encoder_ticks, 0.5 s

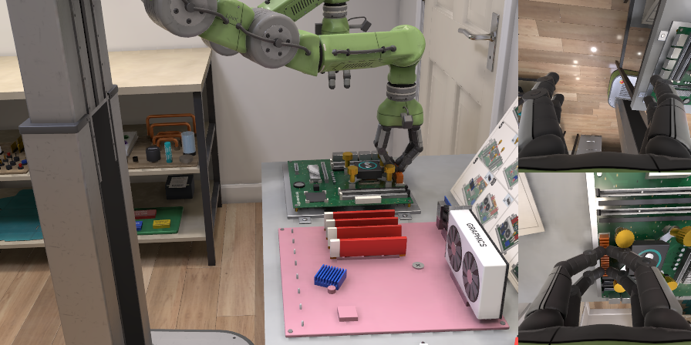R joints -28 30 22 34 148 104 -9, 560 58 52, 0 0 -100, -100 -7 0, 0, tips 18 -6 145, 18 9 147, -18 9 147, -18 -8 147. L joints 24 -11 50 79 74 -163 147, 436 356 168, 0 0 -100, 13 -99 0, 126, tips 18 74 147, 18 -74 147, -18 -74 147, -18 74 147. Torso joints 784. Base. Camera 368 -1186 588, -8 91 -41, 100 7 -4
1729,2390,2294,2439,3729,3227,1951,0,18,-6,145,18,9,147,-18,9,147,-18,-8,147,2323,1917,2620,2948,2886,190,3721,126,18,74,147,18,-74,147,-18,-74,147,-18,74,147,784,0,0,2048

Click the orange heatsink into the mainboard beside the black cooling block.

1729,2392,2295,2438,3726,3230,1949,13,18,-15,146,18,14,147,-18,16,147,-18,-15,147,2322,1920,2616,2948,2884,192,3721,126,18,74,147,18,-74,147,-18,-74,147,-18,74,147,784,0,0,2048
